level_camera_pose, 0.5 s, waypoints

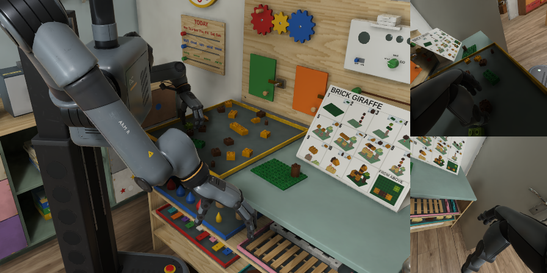R 36 575 673, 0 100 0, 99 0 -12, 96, tips 17 -13 122, 29 106 123, 6 107 125, -18 107 121. L -73 705 1461, -9 99 -13, -78 1 62, 51, tips 16 -13 123, 27 -80 125, 6 -80 124, -13 -40 66. Base. Camera 1464, -1 47 89, 100 1 0
R509644418500600500599500488096t500500500i500500500m500500500r500500500 L482676615491599487422501562051t500500500i500500500m500500500r500500500 B500500500

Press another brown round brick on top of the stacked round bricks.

L481679615491599487422501562049t500497500i500503500m500502500
